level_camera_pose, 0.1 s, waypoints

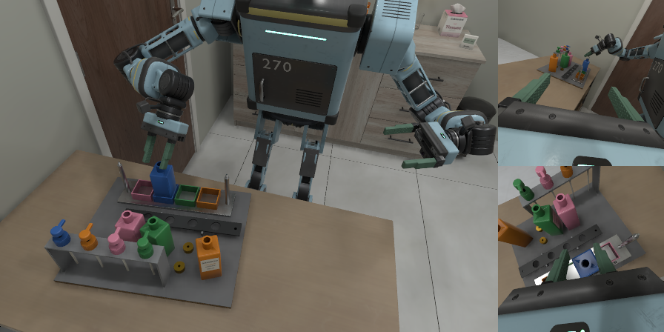R -236 587 633, -28 77 -57, -90 0 44, 46. L 389 509 622, -99 7 -9, -9 -8 99, 110. Base. Camera 1560, 2 69 73, 100 -3 0
R441647408472577443410500544046 L597627405401507491491492599110 B500500500

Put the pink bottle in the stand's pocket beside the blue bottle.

R437646397489577438401499516046
